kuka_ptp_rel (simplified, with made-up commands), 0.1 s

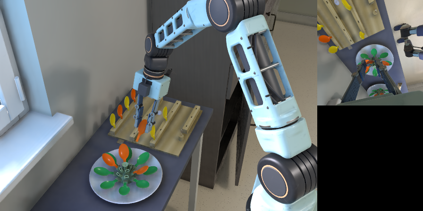R joints 35 34 2 100 16 47 55, 486 -231 166, 12 18 -98, -98 18 -9, 30. Torso joints 370. Base. Camera 81 586 968, 31 -72 -62, -92 -39 0

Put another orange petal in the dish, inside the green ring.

PTP_REL {A1 0.18, A2 0.33, A3 -0.09, A4 0.92, A5 1.63, A6 -0.44, A7 1.76}
GRIP(29.3)
